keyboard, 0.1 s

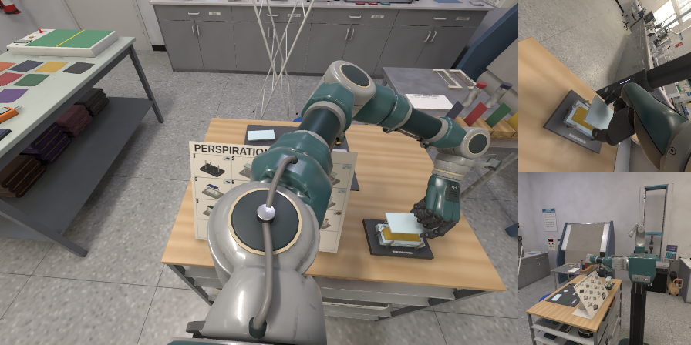R 426 532 267, -20 98 1, -9 -1 -100, 34, tips 15 13 124, 15 80 125, 6 45 63, -10 44 56, -22 42 51. Base. Head -86 50. Camera 641, 0 77 64, 100 0 0

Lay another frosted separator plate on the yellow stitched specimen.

> f1 s1 x15
